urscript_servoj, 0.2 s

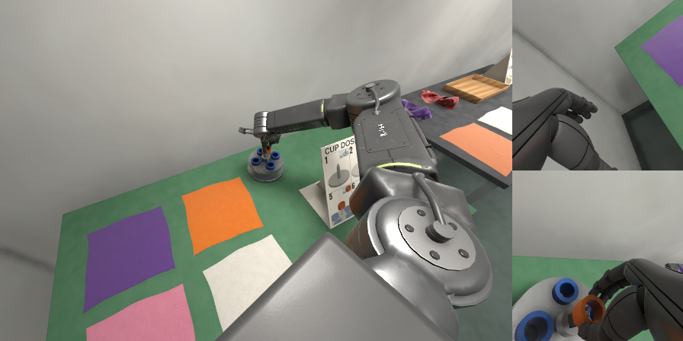R joints 91 62 -119 86 -129 62 -76, 548 -470 980, 2 2 -100, 50 -87 0, 28, tips 12 17 104, 20 58 105, 5 57 105, -8 36 47, -19 35 42. L joints 41 110 -69 127 59 -27 42, 369 432 1050, 0 0 -100, -100 0 0, 81, tips 13 10 103, 18 -89 104, 3 -90 105, -11 -90 102, -24 -88 86. Torso joints 847. Base. Head -40 48. Camera 113 -50 1516, 51 -43 -74, -64 -77 0
servoj([1.5853, 1.0850, -2.0838, 1.5022, -2.2582, 1.0878, -1.3210]) # right
rq_move(166) # right
set_thumb([0.012, 0.017, 0.104]) # right
set_index([0.020, 0.058, 0.105]) # right
set_middle([0.005, 0.057, 0.105]) # right
set_ring([-0.008, 0.036, 0.047]) # right
set_little([-0.019, 0.035, 0.042]) # right
servoj([0.7082, 1.9235, -1.2045, 2.2181, 1.0273, -0.4779, 0.7335]) # left
rq_move(0) # left
set_thumb([0.013, 0.010, 0.103]) # left
set_index([0.018, -0.089, 0.104]) # left
set_middle([0.003, -0.090, 0.105]) # left
set_ring([-0.011, -0.090, 0.102]) # left
set_little([-0.024, -0.088, 0.086]) # left
set_torso([0.847])
set_base([0.000, 0.000, 0.0000])
set_head([-0.6965, 0.8387])

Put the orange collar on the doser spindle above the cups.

servoj([1.5787, 1.0810, -2.0845, 1.4939, -2.2592, 1.0807, -1.3192]) # right
rq_move(214) # right
set_thumb([0.015, 0.042, 0.097]) # right
set_index([0.019, 0.044, 0.102]) # right
set_middle([0.005, 0.047, 0.100]) # right
set_little([-0.018, 0.035, 0.042]) # right
set_base([0.000, 0.000, 0.0001])
